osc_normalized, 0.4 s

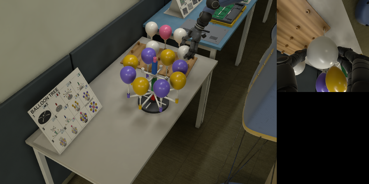R 603 -544 960, 34 27 -90, -62 78 0, 86, tips 0 -57 176, 15 52 178, -15 51 178. Base. Camera 217 1142 2138, 29 -69 -67, -92 -39 -1

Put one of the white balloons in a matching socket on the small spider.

[-0.003, -0.002, 0.566, 0.000, 0.000, 0.000, 0.07, 0.000, 0.000, 0.000, 0.000, 0.000, 0.000, 0.000, 0.000, 0.000, 0.000, 0.000, 0.000]
